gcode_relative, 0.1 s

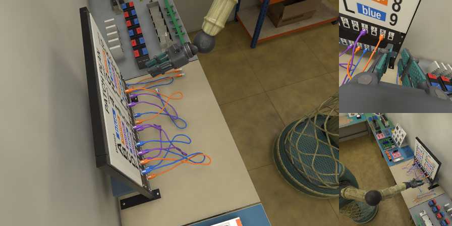R 866 -556 1041, 93 -21 -31, -22 -98 0, 25. Base. Camera 981 38 1757, -11 -46 -88, -89 43 -12

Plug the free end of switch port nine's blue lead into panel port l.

G91 G1 X-12.3 Y-3.1 Z-21.8 A0.1 B0.2 C-2.2 S24.9
